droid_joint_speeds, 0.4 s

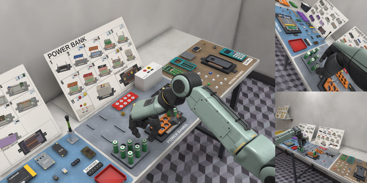R joints 1 -9 115 21 -76 -36, 480 78 914, 0 0 -100, 82 57 0, 13, tips 19 34 149, 21 79 150, 8 52 89, -13 48 80. Torso joints 780. Base. Camera -53 497 1665, 62 -46 -64, -62 -79 -3

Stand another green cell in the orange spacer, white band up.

[0.00, -0.01, -0.12, 0.02, 0.12, -0.05, 0.89, 0.000, 0.000, 0.000, 0.000, 0.000, 0.000, 0.000, 0.000, 0.000, 0.000, 0.000, 0.000, 0.000, 0.000, 0.000, 0.000]
